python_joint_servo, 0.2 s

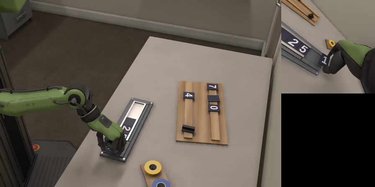R joints -7 22 104 -64 23, 447 -327 49, -2 -15 -99, 96 -28 2, 26, tips 15 18 124, 15 74 125, 6 44 65, -10 42 58. Torso joints 831. Base. Camera 583 -1079 946, -4 76 -65, 100 5 -1
arm.servo_j([-0.122, 0.391, 1.820, -1.110, 0.404])
arm.gripper.move(0.026)
arm.move_thumb(0.015, 0.018, 0.124)
arm.move_index(0.015, 0.074, 0.125)
arm.move_middle(0.006, 0.044, 0.065)
arm.move_ring(-0.010, 0.042, 0.058)
torso.move(0.831)
base.move(0.000, 0.000, 0.000)

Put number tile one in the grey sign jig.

arm.servo_j([-0.119, 0.387, 1.804, -1.100, 0.413])
arm.gripper.move(0.011)
arm.move_thumb(0.014, 0.025, 0.123)
arm.move_index(0.016, 0.068, 0.125)
